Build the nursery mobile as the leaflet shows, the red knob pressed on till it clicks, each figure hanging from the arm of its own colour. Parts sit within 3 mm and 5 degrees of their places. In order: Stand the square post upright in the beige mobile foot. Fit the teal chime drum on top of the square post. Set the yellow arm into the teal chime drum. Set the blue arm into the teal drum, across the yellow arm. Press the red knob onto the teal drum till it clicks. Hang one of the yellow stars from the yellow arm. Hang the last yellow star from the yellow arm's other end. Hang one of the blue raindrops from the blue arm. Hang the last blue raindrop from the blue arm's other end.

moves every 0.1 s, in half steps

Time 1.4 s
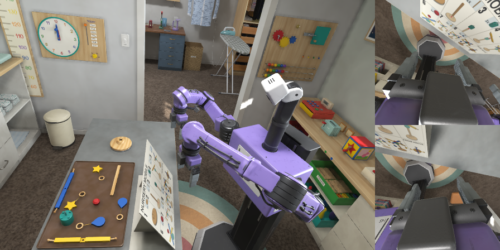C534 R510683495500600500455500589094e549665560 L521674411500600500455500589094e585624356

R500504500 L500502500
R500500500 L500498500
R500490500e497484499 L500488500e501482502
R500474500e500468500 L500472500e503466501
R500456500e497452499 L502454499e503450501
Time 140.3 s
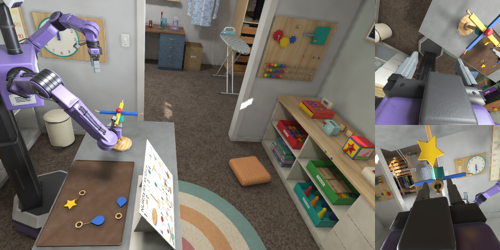C534 R424692511491528595400496492046e381613453 L381641578500600500547500412094e319592627

hold
hold
hold
R506500492
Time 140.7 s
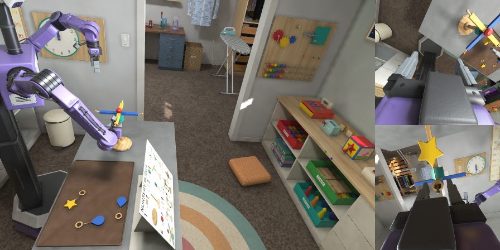C534 R424692511491528595400497492046e381613453 L381641578500600500547500412094e319592627

R506494486
R506482473499500498500
R506468465497498497500
R505446455490490488500
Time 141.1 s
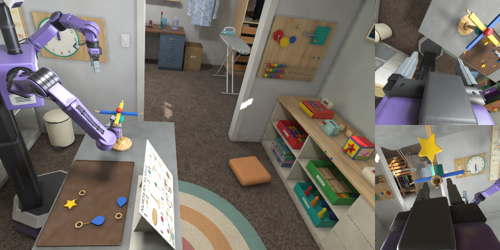C534 R424689506492529595400497492046e380611452 L381641578500600500547500412094e319592627

R499424450481480479500
R495404449470464463500e453374565
R487392450460450452500e453356607
R480390448453436443500e452358636
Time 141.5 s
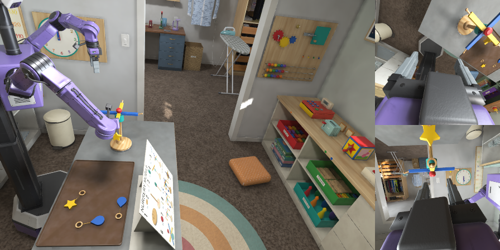C534 R423674497482546587404514474046e375598458 L381641576500600500547500412094e319592628

R475396445451424442500e449372646
R469412441449414445500e446400636
R467430433450408448500e450422629
R462456424452402454500e454444608
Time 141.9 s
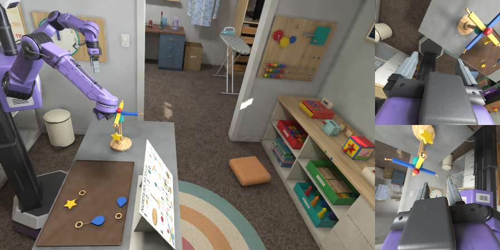C534 R417661487469573560432527432046e370582479 L380641577500600500547500412094e318592630

R461478414455398462500
R460506404458396471500
R461528395461396481500
R462554390464398490500
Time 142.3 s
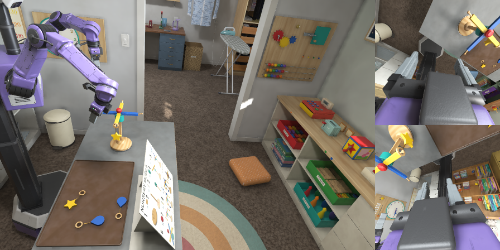C534 R410660475460589522480515403046e367578491 L381641580500600499547499412094e318592629

R464574390467400496500
R468596391470404503500
R471612394471408509500
R476630401473414513500
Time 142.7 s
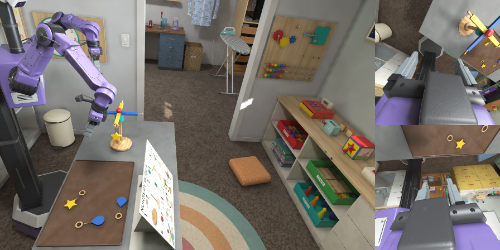C534 R405673461457589485529498404046e370580495 L380641579500600500547499412094e319591625

R480642414472418517500
R484650434473422521500
R487656452472426523500
R489662466475432527500
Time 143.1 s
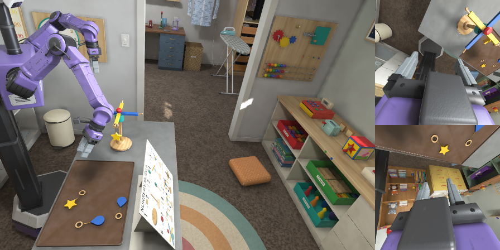C534 R401695448459580457564491424046e379589501 L380641576500600501547500412094e319591626

R492666475475436527500
R494668481475442529500
R495666485477448528500
R498654486481456525500
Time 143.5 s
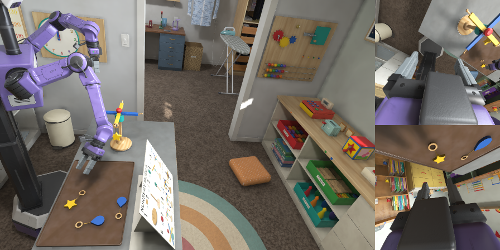C534 R400719444464567435585494447046e391610512 L381641578500600500547500412094e318592628

R496638489484464524500
R497610490489472518500
R498584488493480513500
R500556487498488507500
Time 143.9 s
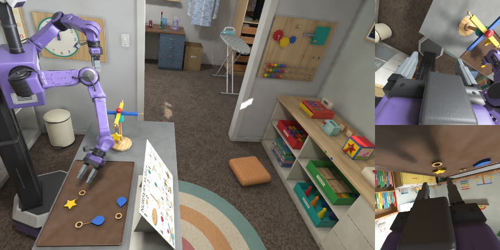C534 R400734444468559426592499460046e396631516 L381642581500600499547499412094e319592627

hold
hold
hold
hold
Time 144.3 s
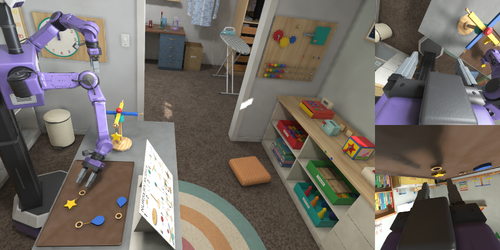C534 R399737441469559426592500462046e396635515 L380641576500600500547500412094e320591625

hold
hold
hold
hold
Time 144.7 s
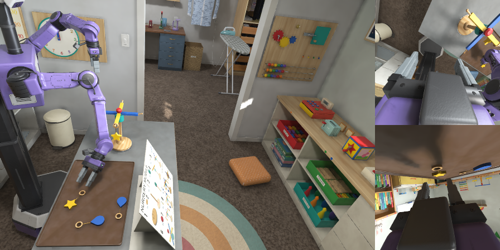C534 R399737443469559425592500462046e396634516 L380641578500600500547500412094e319591626

hold
hold
hold
hold
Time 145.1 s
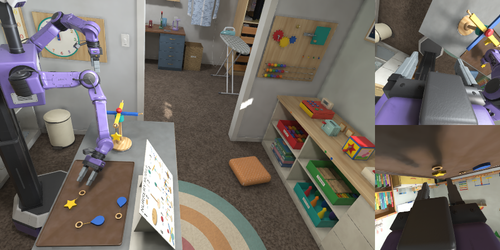C534 R399736443469559425592500462046e396635515 L381641578500600500547500412094e319591625

hold
R504508499
R503510501
hold
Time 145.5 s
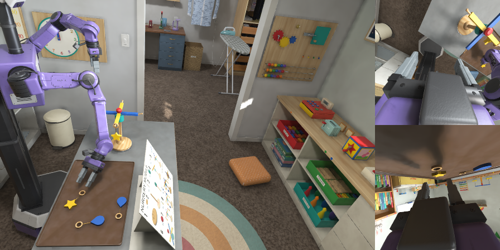C534 R399737442469559426592500462046e396635515 L380641577500600500547500412094e319591625

R504510501
hold
hold
hold
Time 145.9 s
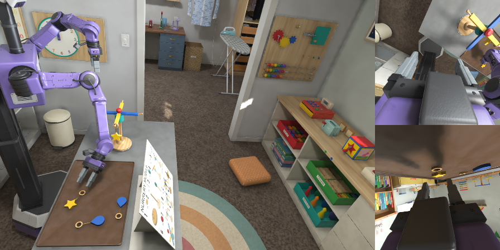C534 R400737442469559425592500462046e396636515 L381641578500600500547500412094e319591625

hold
R501512496500498500500
R501520489
R498536480498498501500
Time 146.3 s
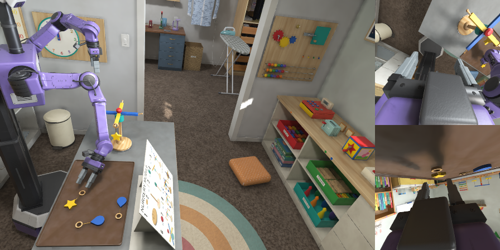C534 R399739441470559425593500462046e396637515 L381641578500600500547500412094e320591625

R497548471
R497550471500498500500
R497544478
R498530486
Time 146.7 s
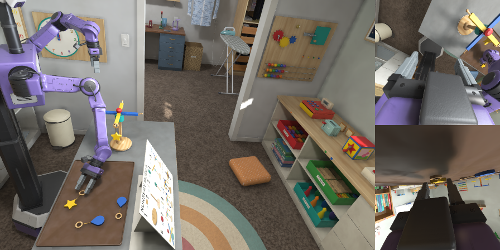C534 R398745437470558424593500463046e397643513 L381641578500600500547500412094e320591625

hold
hold
hold
hold
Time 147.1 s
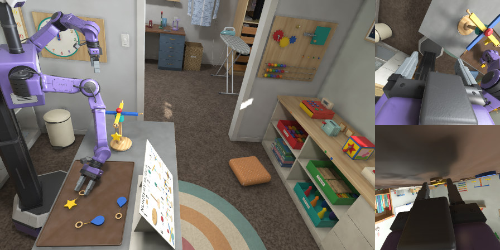C534 R398746437470558424593500463046e397645512 L381641578500600500547500412094e320591625

hold
hold
R503506501
R504506505
R504506507
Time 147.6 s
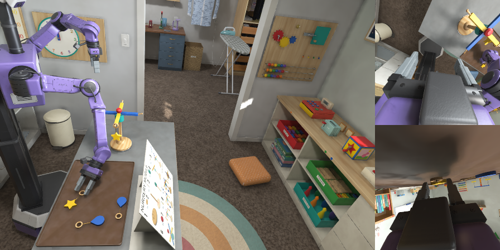C534 R398746437470558424593500463046e397644512 L381641578500600500547500412094e320591625

hold
hold
R503506501
R503506501
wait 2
R501510497
R503512495
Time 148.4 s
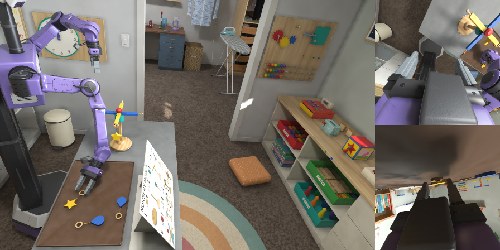C534 R398746437470558424593500463046e397644513 L381641578500600500547500412094e320591625

R501516491
R501516491
R500516494
hold
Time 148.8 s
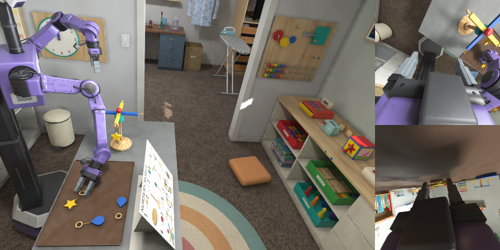C534 R398747436470558424593500463046e397646512 L381641578500600500547500412094e320591625

hold
R504506501500500500460
R504506501500500500460
R504506501501500502460
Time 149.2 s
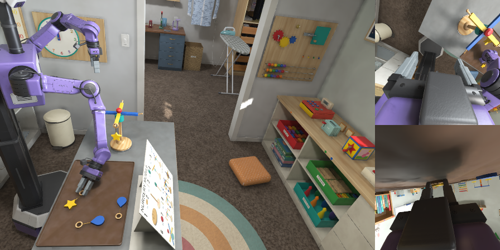C534 R398747436470558424593499463029e397646512 L381641578500600500547500412094e320591625

hold
hold
hold
R503498501
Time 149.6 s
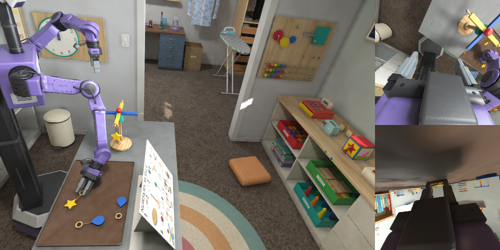C534 R398747436470558424593500463029e397646511 L381641578500600500547500412094e320591625

R503488501
R503470503
R504450505502500499500
R509424510504500501500
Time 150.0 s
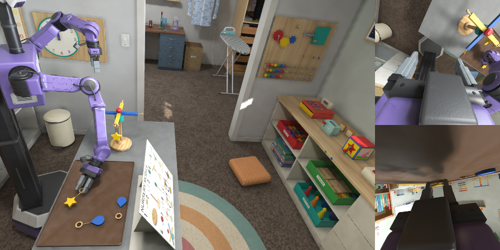C534 R398742437470559425593500463029e397642512 L381641578500600500547500412094e320591625

R517402514509500501500
R529380520513500502500
R538366528520500502500
R547356538524500503500
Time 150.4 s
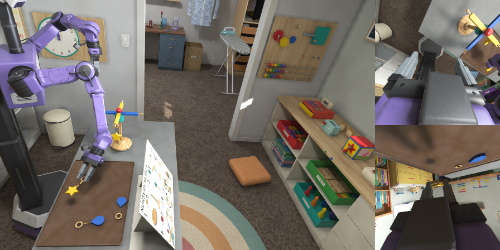C534 R402723440471564429593503464029e396623512 L381641578500600500547500412094e320591625

R550352547528500504500
R553352557530498503500
R554354567530498503500
R555356577532498503500
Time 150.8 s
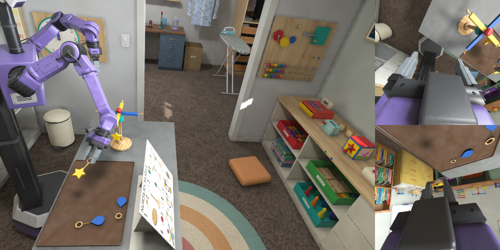C534 R410700449471574439594509466029e386598505 L381641578500600500547500412094e320591625

R554360588532498503500
R556366600534496502500
R555372611535496499500
R554380621535496499500
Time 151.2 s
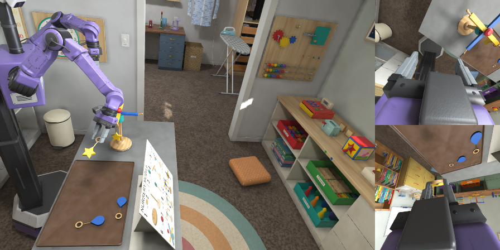C534 R417679464472583453594515469029e374584500 L381641578500600500547500412094e320591625

R553388630537496499500
R551396639537494499500
R548404648539494498500
R546414655539494498500
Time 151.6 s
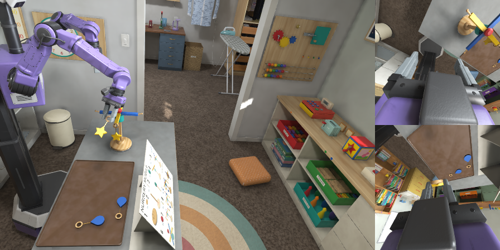C534 R424663485474591469595519475029e367578498 L381641578500600500547500412094e320591625

R542422663541492498500
R538432668541492498500
R534442676542492495500
R529452680544492495500
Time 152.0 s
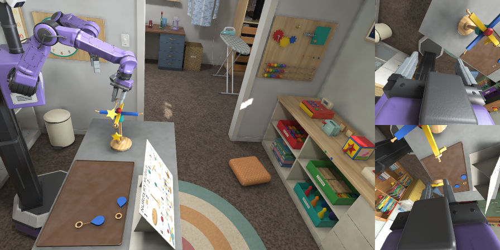C534 R430652510477596487596521483029e366578499 L381641578500600500547500412094e320591625

R524462685546492492500
R516472688548492492500e489498545
R509484690548492492500
R500496689551492488500
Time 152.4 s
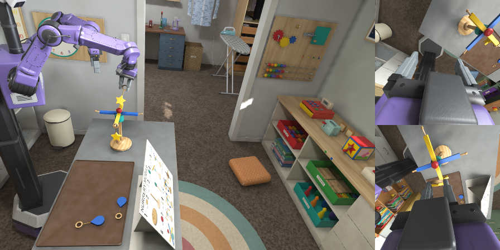C534 R432647538481598509598519492029e367579501 L381641578500600500547500412094e320591625

R491508687552492486500
R479522676554490485500
R469532663553490483500
R460540636552492484500e470486520
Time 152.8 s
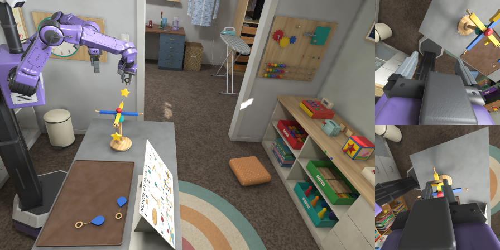C534 R429650565488593534599512502029e367579503 L381641578500600500547500412094e320591625

R455546610549494483500e470484511
R454556581543494484500
R456568555536496487500
R466582532526496490500
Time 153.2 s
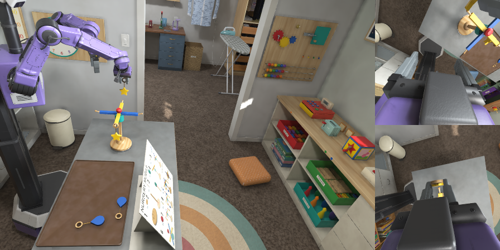C534 R422658578494584554600503507029e366578500 L380641578500600500547500412094e320591625

R478598515519498492500
R488614502
R496626495
R501624491e542536535
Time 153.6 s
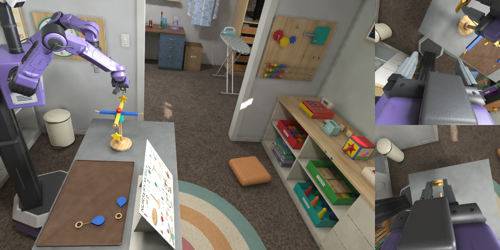C534 R420675579496581559600500508029e372582497 L381641578500600500547500412094e320591625

R503612491e538536536
R503588491e526528538
R501564491
R502538493
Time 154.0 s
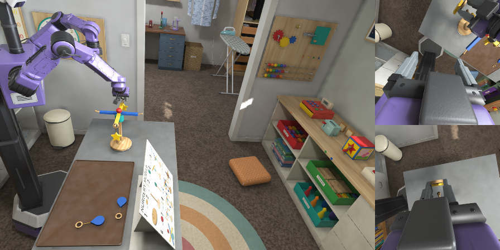C534 R420688578496581559600500508029e379588498 L381641578500600500547500412094e320591625

hold
hold
hold
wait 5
R501498497
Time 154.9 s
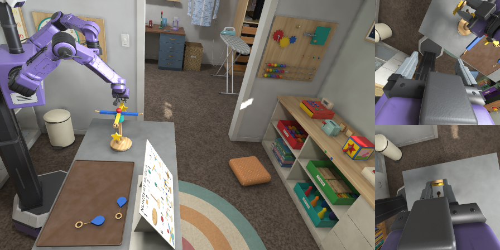C534 R420690577496581559600500508029e380590498 L381641578500600500547500412094e320591625

hold
R503498497
R503500497
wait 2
R504502492502500499500
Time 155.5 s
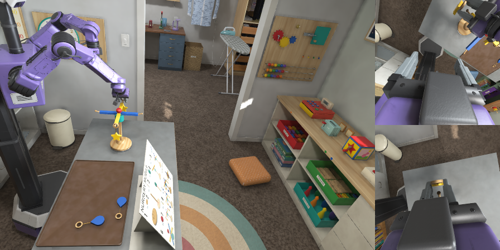C534 R420689577496581558600500508029e380589498 L381641578500600500547500412094e320591625

R505502488504500501500
R506504479506500500500
R508504470506500500500
R507506462
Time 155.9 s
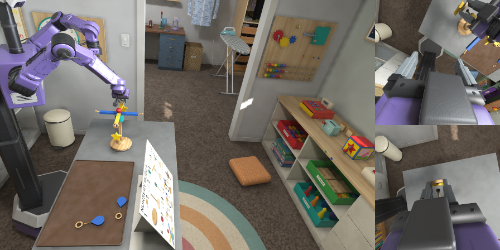C534 R420689575496580560600499508029e381590494 L381641578500600500547500412094e320591625

R507506460
R505506461
R504508467
R504510472
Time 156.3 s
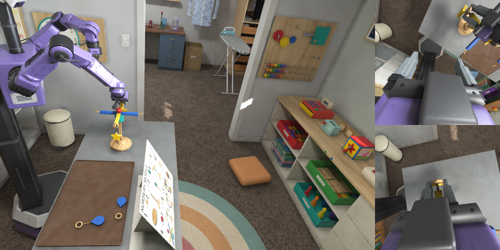C534 R420690569496579561600499508029e381590489 L381641578500600500547500412094e320591625

R504512480
R505514488
R503516497
R503516503
